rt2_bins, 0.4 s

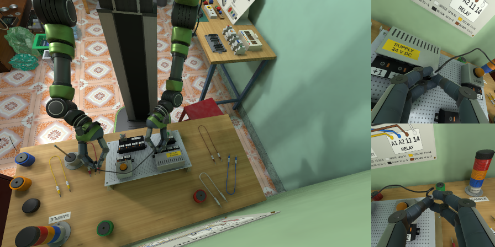R 526 -97 161, 91 24 -34, 23 -97 -6, 0, tips 0 -8 145, 12 7 146, -12 -1 143. L 457 114 111, 91 -3 -42, 14 -92 37, 0, tips 0 5 144, 12 -8 147, -12 2 142. Base. Camera 733 119 801, -49 16 -86, 9 99 13

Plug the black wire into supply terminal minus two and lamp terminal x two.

0 128 128 128 128 128 128 255 128 128 128 128 128 128 128 128 128 127 127 127 128 128 128 255 128 128 128 128 128 128 128 128 128 128 128 128
